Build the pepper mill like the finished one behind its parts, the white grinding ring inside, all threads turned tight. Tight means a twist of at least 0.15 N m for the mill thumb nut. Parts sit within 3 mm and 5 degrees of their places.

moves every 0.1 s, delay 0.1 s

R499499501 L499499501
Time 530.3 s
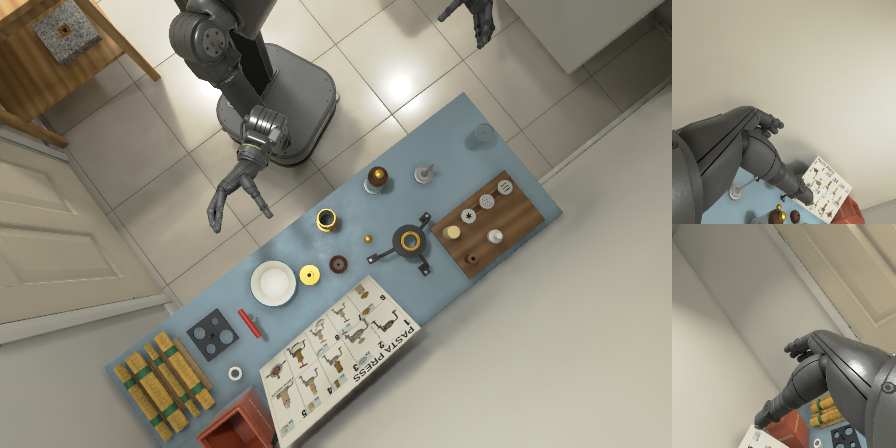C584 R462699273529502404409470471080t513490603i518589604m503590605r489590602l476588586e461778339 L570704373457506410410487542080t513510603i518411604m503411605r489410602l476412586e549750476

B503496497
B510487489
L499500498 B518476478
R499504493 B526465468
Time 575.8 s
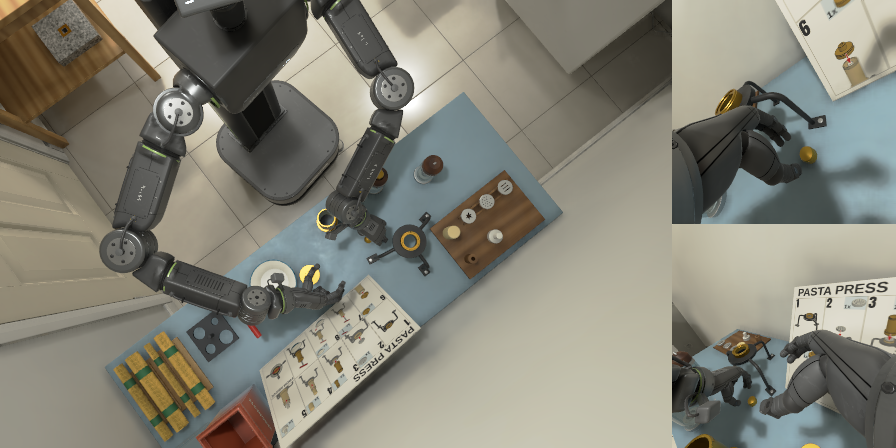C584 R502762245546562564581500441062t513502604i520577605m505577605r492534555l482533550e395726261 L531799273500600500413500549033t513483604i519438605m505438605r492466555l482467550e537736354

L500525497
L499521498
L499514499
hold
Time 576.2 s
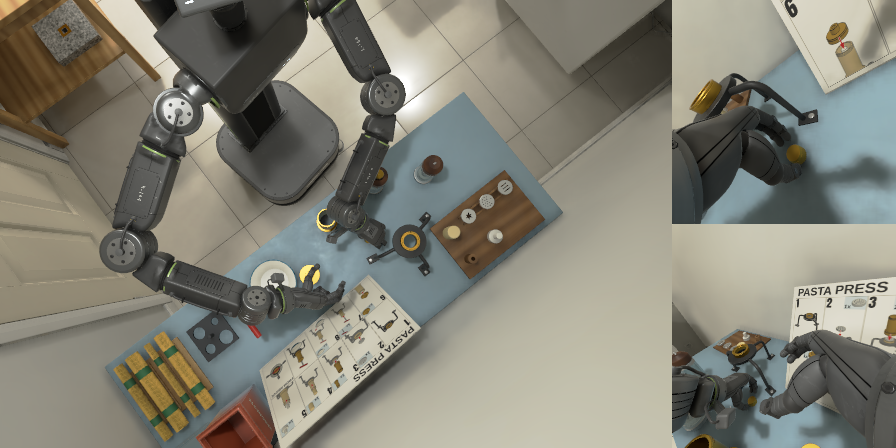C584 R502762245546562564581500441062t513502604i520577605m505577605r492534555l482533550e395726261 L531807271500600500413500549033t513483604i519438605m505438605r492466555l482467550e532743354

hold
hold
hold
L499500501t500497500i500503500m500503500
R500498502 L499500500t500495500i500505500m500505500
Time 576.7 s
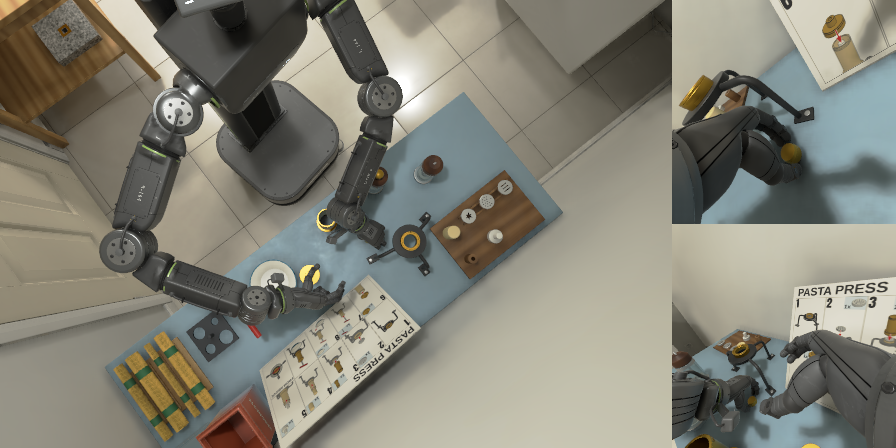C584 R502762245546562564581500441062t513502604i520577605m505577605r492534555l482533550e395726261 L531809271500600500413500549033t513483604i519438605m505438605r492466555l482467550e531744353

L499500500m500505500
Lt500496500i500505500m500505500
Lt500497500i500505500m500505500
L500497502t500497500i500505500m500505500
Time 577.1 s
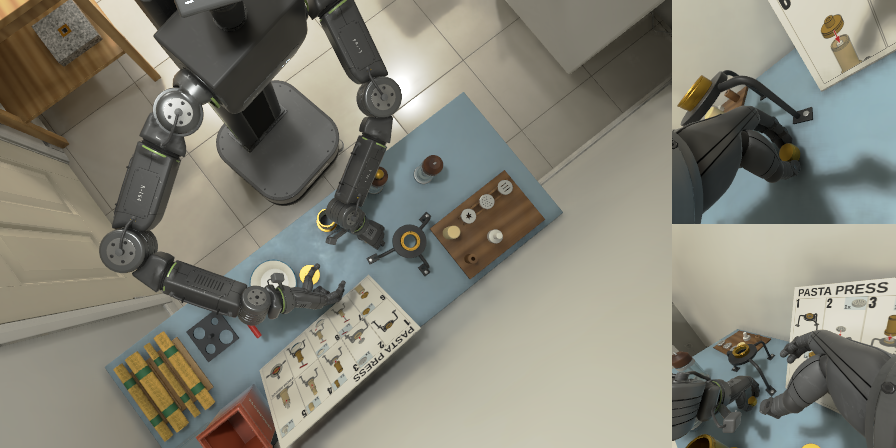C584 R502762245546562564581500441062t513502604i520577605m505577605r492534555l482533550e395726261 L530810270500600500413500549023t513479604i519443605m505443605r492466555l482467550e531745353

L500489502t500501500i500501500m500501500
R501498502 L500477504500499500500t501486496i499506498m500507497r500500499l500500499
R507496508501499499500 L501463510500496500500t503471488i498513494m499513493r500500497l500500498e517480505
R516493515501498499500 L503451519500493500500t505463481i498518492m499518490l501500498e525458503
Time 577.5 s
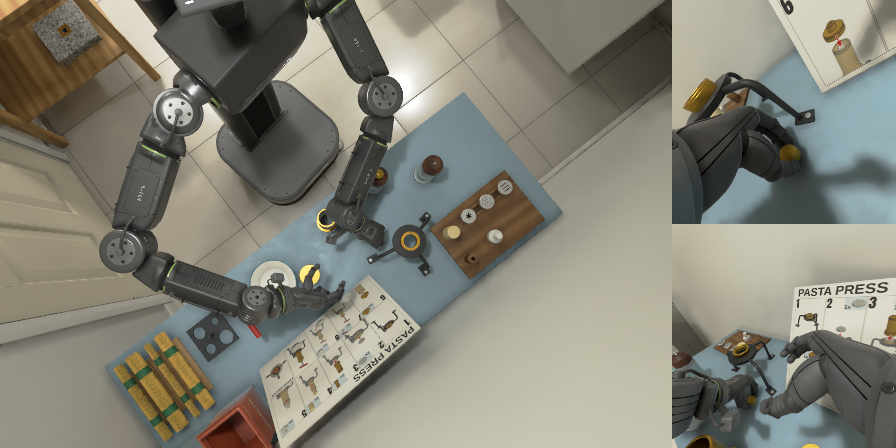C584 R502762245546562564581500441062t513502604i520577605m505577605r492534555l482533550e395726261 L530807271500600500413500549019t513478604i519447605m505446606r492466555l482467550e532743353

R528488526502496499500 L506444529500490500500l501500498e530431503
R539484536503495498500e517503495 L508442539500486500500t504465482i498518493m500519491r500500498l501500498e527412504
R547483543504495498500e535506491 L511442546501484500500t503466482r500500498e520406507
R552485547504494497500e541507491 L513441550502482500500t502469484i496515494m499518491r500500498l500500498e512408512
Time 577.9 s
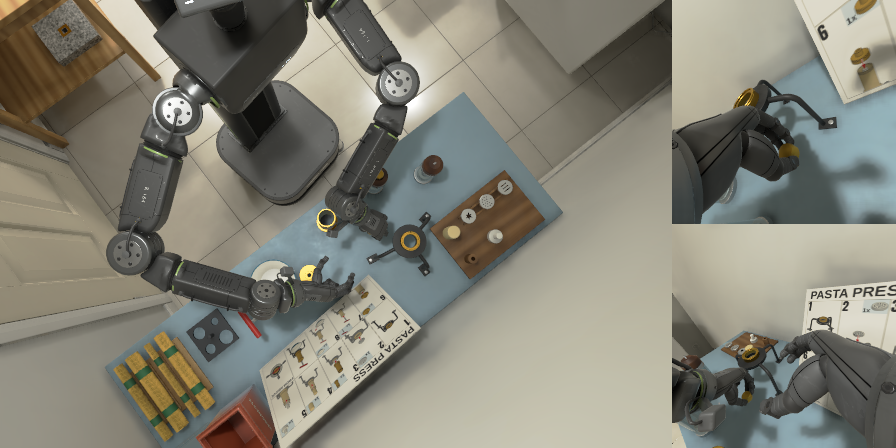C584 R509759251545560567583501444062t513502604i520577605m505577605r492534555l482533550e400727260 L531791277500600498409501542014t514474603i521449604m505446605r492466552l483467548e541726355

R554489549505494497500 L515442551502481500500t502473488i495511496m498515493r500500498l500500498e507414519
R555494550505494497500 L517443552502481500500t502479492i496508497m499512495r500500498e503421524
R555501550504494497500 L521445552502481500500t501483495i498507498m502510496r500500498l500500498e499425529
R555508550504494498500 L525448552501481500500t501485495m501509496r500499498e495428533
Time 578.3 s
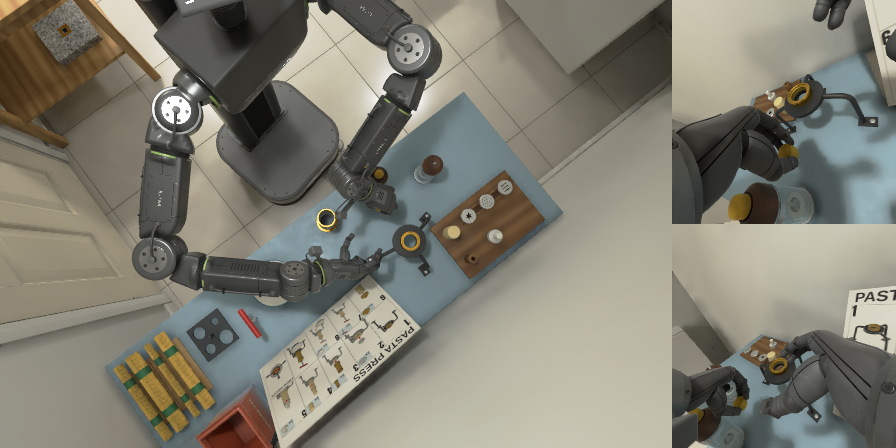C584 R526755266542555573586501450062t513502604i520577605m505577605r492534555l482533550e413729257 L535773292500600499403501524014t513474603i520449605m504446605r492466550l482467545e545699360

R554515549504494498500 L532453552501481501500t500486496i498506498m500508497l500499499e493434537
R553521549504494497500 L539460550501481501500t500487496i499505498l500499499e498450539
R551528547505494497500 L549475546501480500500r500499499e508472537
R549534546505494497500 L557490539501479500500t501483495i499507498m500510496l500499499e514490530
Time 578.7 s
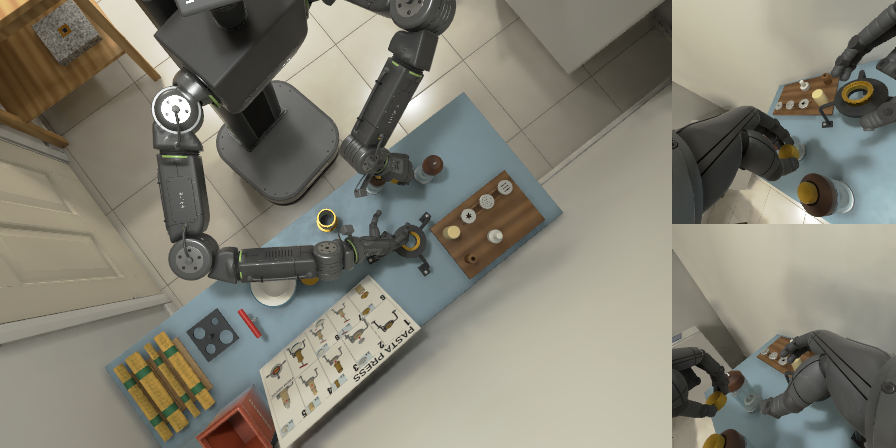C584 R543759281537550578590501456062t513502604i520577605m505577605r492534555l482533550e431733258 L544759308500600499400500504016t513476604i520448605m505446605r492466548l482466544e544678371

R547539544504494498500 L560507531501479500500t502478492i498510497m500512495e513502517
R545541543504495498500 L559518522501481500500t502475490i498511496m500514494r499499499e510509505
R541539544503496498500 L548521514500485500500e508513498
R536534546503497498500 L536518509500489499500t502477491i498510496m500513494
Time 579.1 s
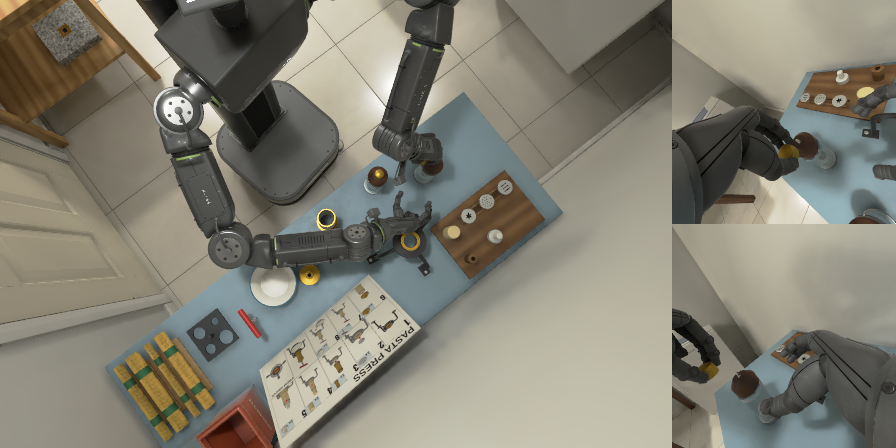C584 R558770295533545583593501463062t513502604i520577605m505577605r492534555l482533550e447744265 L562758318500600500402500482015t513475604i520449605m505446605r492465547l482465543e547676379

R530525549 L521512505t502479492
R525518550501499499500 L511506503t502480493i498508497m500512495
R519510545 Lt501482493m500511495
R514506536 Lt501483494i498507497
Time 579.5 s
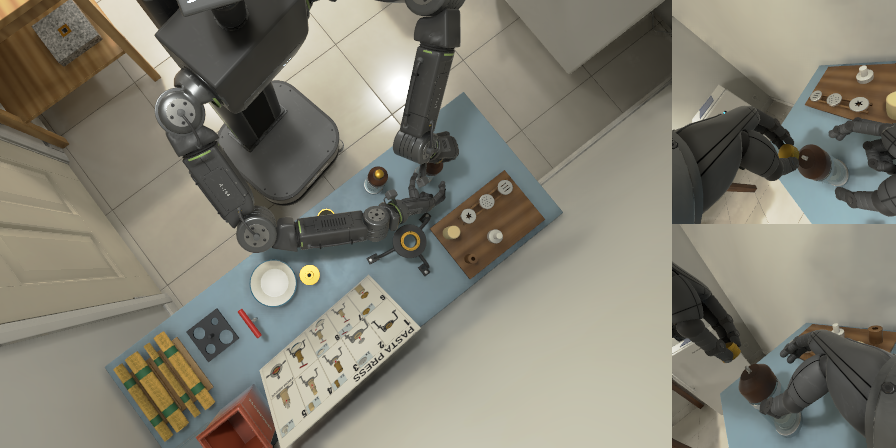C584 R569779310531542585594500466062t513502604i520577605m505577605r492534555l482533550e459751275 L572763320500600500404500473015t513475604i520449605m505446605r491464547l482465543e549679378

R508502522500500500500 Li499507498m499510496
hold
R500499505 Lt501481493i499508497m499511495
Li498508497
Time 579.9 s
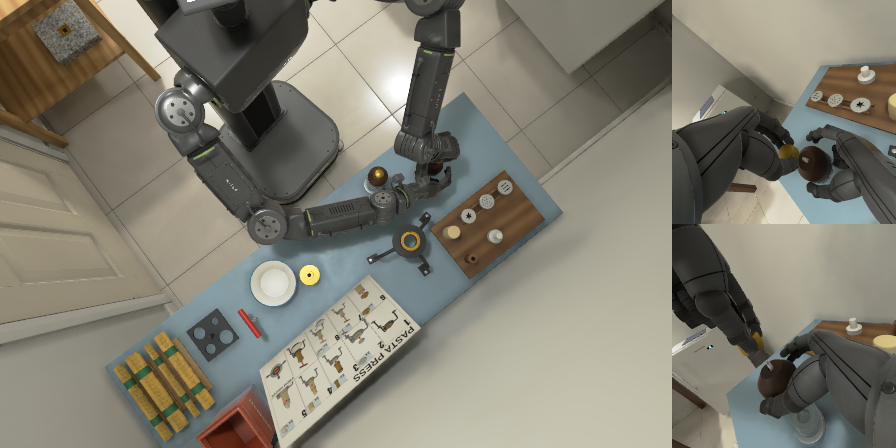C584 R572781319530542585594500466062t513502604i520577605m505577605r492534555l482533550e464752278 L572764320500600500404500473015t513475604i520449605m505446605r491464547l482465543e549679378

hold
Lt502480493i498508497m500512495
Lt502478492i498509497
Lm500513494
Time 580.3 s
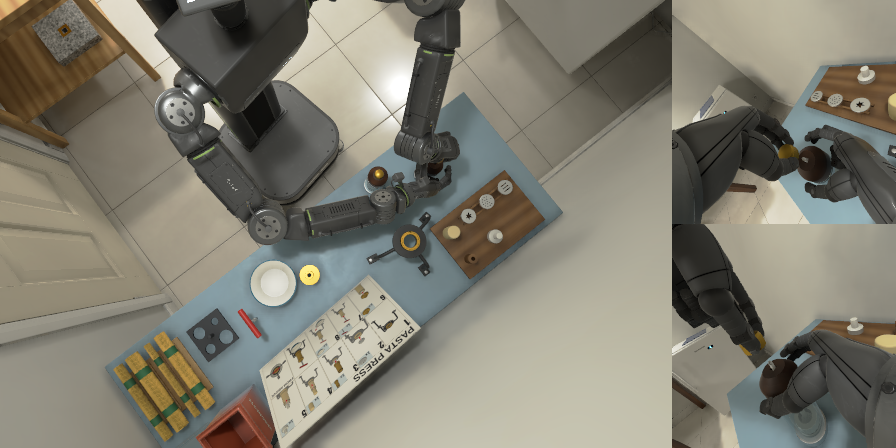C584 R572781320530542585594500466062t513502604i520577605m505577605r492534555l482533550e464752278 L572764320500600500404500473015t513475604i520449605m505446605r491464547l482465543e549679378

R499499500 L498499500
R498499500
hold
hold
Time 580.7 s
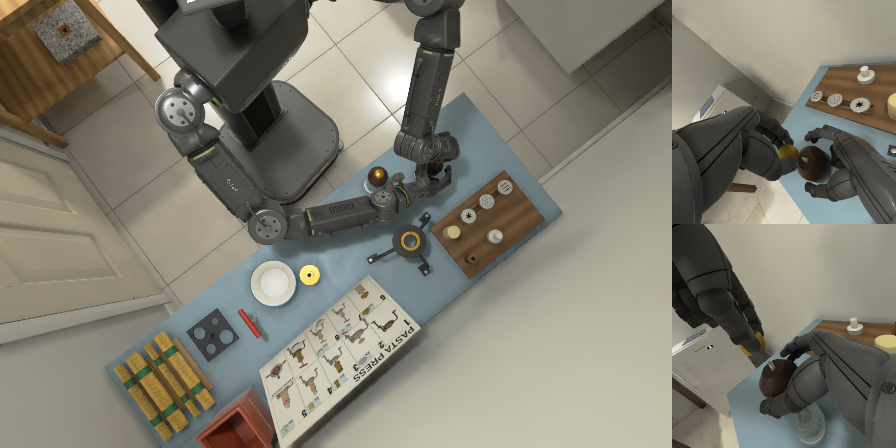C584 R572781319530542585594500466062t513502604i520577605m505577605r492534555l482533550e464752278 L572764320500600500404500473015t513475604i519448605m505446605r491464547l482465543e549679378

Lt501480493m500512495
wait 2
R499501500t500506500i500494500m500494500
Rt500511500i500489500m500489500
R499501501t500506500i500497500m500497500
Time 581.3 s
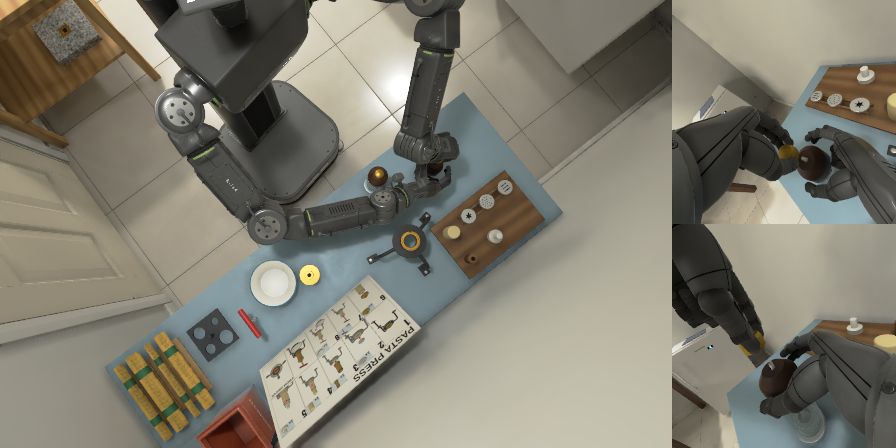C584 R572781319530542585594500466060t513503604i520576605m505576605r492534555l482533550e464752278 L572764320500600500404500473015t513475604i519448605m505446605r491464547l482465543e549679378

R499500501t500518499i499494500m500494499r500500498l500500499
Rt502532494i499488499m500488497l500500498
R499500500t503540488i498481497m500482495r500500497
R499501500t502538488l501500498
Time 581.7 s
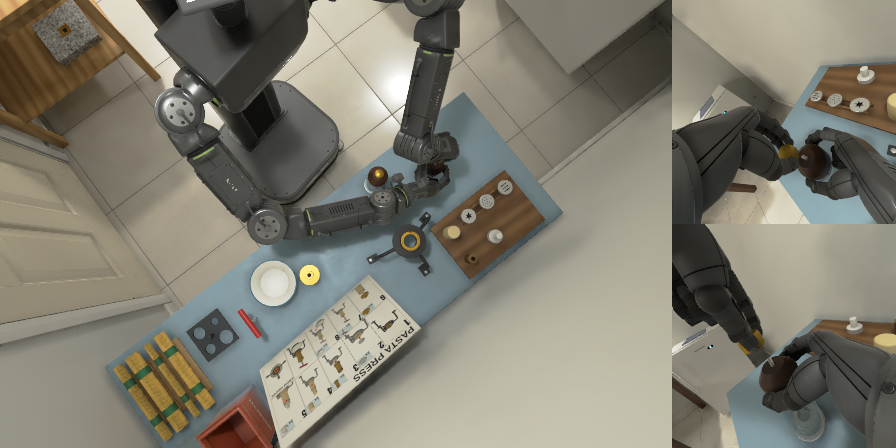C584 R572781319530542585594500466047t514510605i520570605m505570605r492534554l482533549e464752279 L572764320500600500404500473015t513475604i519448605m505446605r491464547l482465543e549679378

R499502501t502541485i498477495m499477493r500500498l501500498
R499503501r500500498
R499504501t501538487i499478496m499478494r500500498l500500498
Rt501534490i499483497m500483496r500500498l500500498 Lt500481493i499508497m500511495
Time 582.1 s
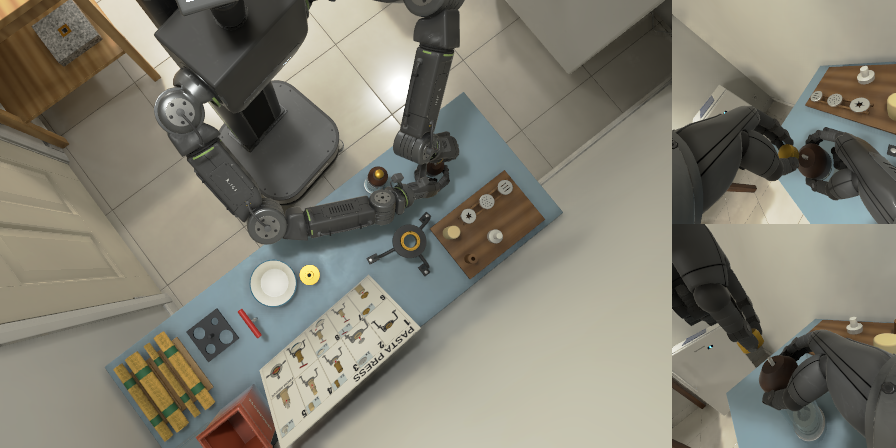C584 R572781319531542585594500466046t514511605i520569605m505570605r492534551l483533546e464752279 L572763320500600500404500473015t513475604i519448605m505446605r491464547l482465543e549679378

Rt500528493i499486498m500486497r500500498
Rt498523496i498490499m500489499r500500498l500500498
Rt497519497i498492499m499492499r500501498
Rt497517497i499493499m499493499l500501499 Lt501480492m500512494
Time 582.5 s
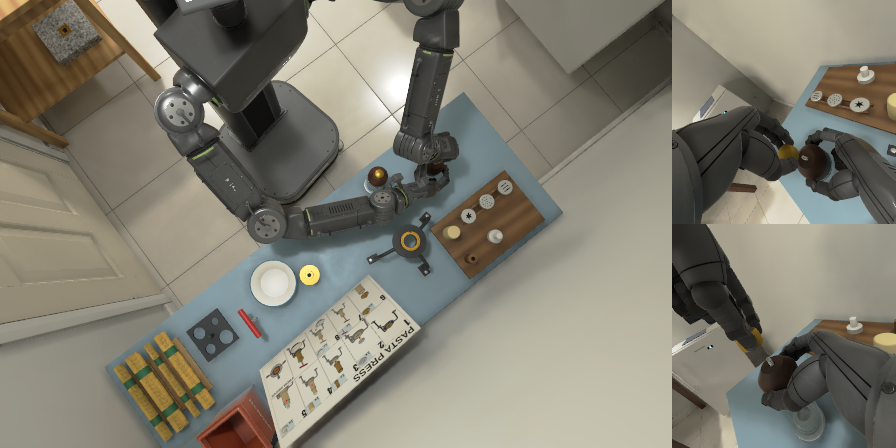C584 R572782319531542585594500466047t515509605i521569605m506569605r492534549l482533544e464753279 L572764320500600500404500473015t512475604i520449605m505446605r491464547l482465543e549679378

Rt497517498
Rt498525495i499489499m499488498r499501499l500501500 L500500500
Rt499537490i498482498m499482496 L500506498t502477491i498509496m500513494
Rt500542486i497480496m499479494l500501500 L501513496t502475490i498511496m500514494
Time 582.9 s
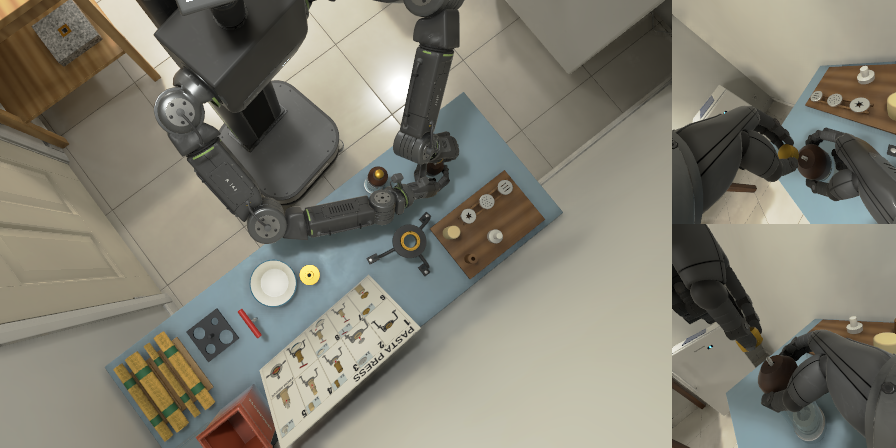C584 R572782319531542585594500466047t515509605i521569605m505569605r492535548l482534543e464753279 L572764320500600500404500473015t512475604i520449605m505446605r491464547l482465543e549679378

Rt501543485i497479496m499479494r500501500 L501517497m500515493
Rt500543485 L501517498t503474489
Rt500540487i498481496m500480495 L501515499
Rt499535490i498483497m500483496r500500499 L500513500500501500500t503475490m498514494e505512498
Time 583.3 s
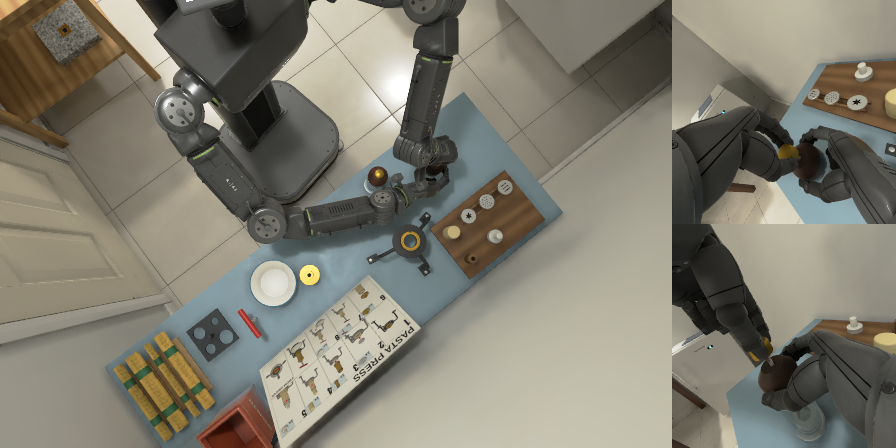C584 R572782319531542585594500466046t515510605i520568605m505569605r491536547l482535543e464753279 L572768319500600500404500473015t512475604i519449604m506446605r491464547l482465543e550682376

Rt497528493i499487498m500487497l500500499 L499509500500506500500t503476491i499510497e509512505
Rt496522496i499490499m500490498 L499505500500514500500t503477491i499509497m499513494e510507511
Rt496519497i499492499m500492499 L499501501500527500500t502478492
Rt496517497i498493499 L498501500500538501500t502479492i498508497m500512495e519505532
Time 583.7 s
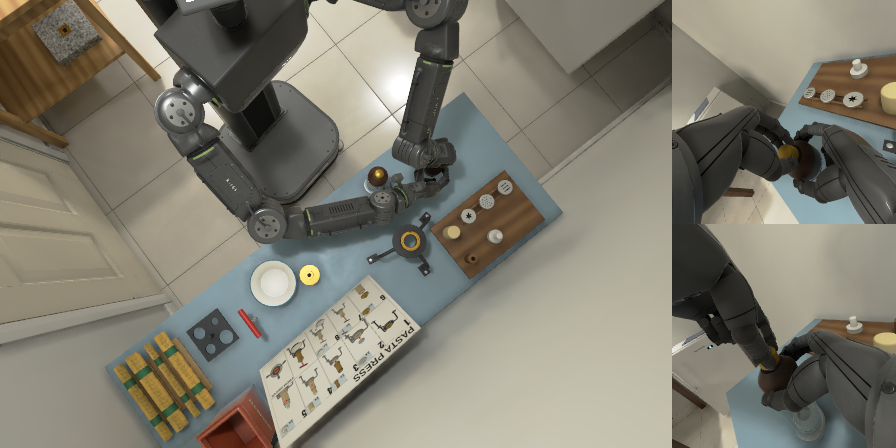C584 R572782319531542585594500466047t515509605i521568605m506569605r491536547l481535543e464753279 L572771319500600500402501478015t513475604i520449605m505446605r491464547l482465543e552685377

Rt496519497i498491499m499491499 L498501500500546501500t502480493e527516544
Rt497526495i498487499m499487498l500500501 L498501500499550501500i498507498m499511496e531526552
Rt499537489i498481497m499481495r500500501 L498501501499551500500t502481493e530533556
Rt500542486i498479496m499479494 L498501501499551500500e525535554
